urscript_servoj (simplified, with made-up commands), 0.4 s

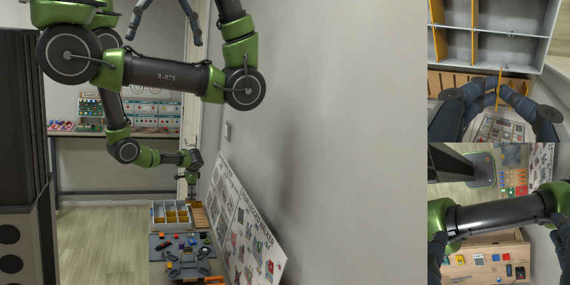R joints -4 76 129 -3 115 2, 274 -202 1619, 0 0 -100, 100 0 0, 126, tips 0 -75 146, 12 74 147, -12 74 147. L joints 27 7 73 -38 -64 -104, 455 475 880, 3 -1 -100, -1 100 -1, 0, tips 0 6 144, 12 -6 146, -12 -7 146. Torso joints 829. Base. Camera 235 -981 1625, 20 93 -30, 98 -18 8
right: servoj([-0.0690, 1.3271, 2.2584, -0.0484, 2.0005, 0.0329])
right: rq_move(0)
right: set_thumb([0.000, -0.075, 0.146])
right: set_index([0.012, 0.074, 0.147])
right: set_middle([-0.012, 0.074, 0.147])
left: servoj([0.4687, 0.1144, 1.2811, -0.6656, -1.1248, -1.8075])
left: rq_move(255)
left: set_thumb([0.000, 0.006, 0.144])
left: set_index([0.012, -0.006, 0.146])
left: set_middle([-0.012, -0.007, 0.146])
set_torso([0.829])
set_base([0.000, 0.000, 0.0000])

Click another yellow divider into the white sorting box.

right: servoj([-0.0681, 1.3253, 2.2562, -0.0481, 2.0044, 0.0319])
left: servoj([0.6647, -0.1137, 1.5373, -0.5427, -1.0198, -2.0038])
left: set_thumb([0.000, -0.016, 0.131])
left: set_index([0.012, 0.013, 0.136])
left: set_middle([-0.012, 0.011, 0.137])
set_base([0.000, 0.000, -0.0004])
